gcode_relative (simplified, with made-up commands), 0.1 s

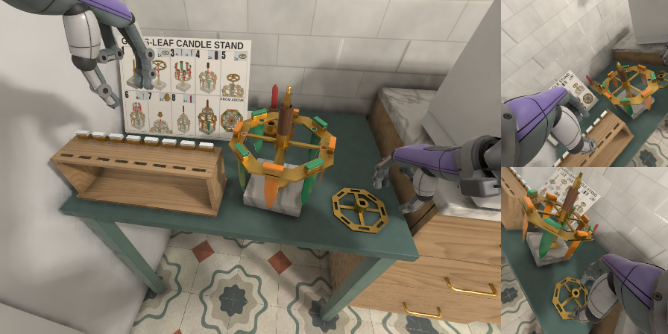R 492 -216 878, 0 0 -100, 92 40 0, 45, tips 15 17 124, 24 77 125, 6 77 125, -10 40 66. L 459 221 1073, 0 0 -100, -97 25 0, 41, tips 15 -19 125, 24 -75 125, 6 -75 126, -10 -41 66. Base. Camera 192 12 1216, 70 10 -71, 14 -99 0

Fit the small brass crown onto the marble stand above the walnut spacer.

T1 G91 G1 X12.3 Y1.4 Z-9.9 A0.0 B-0.4 C3.2 S45.5
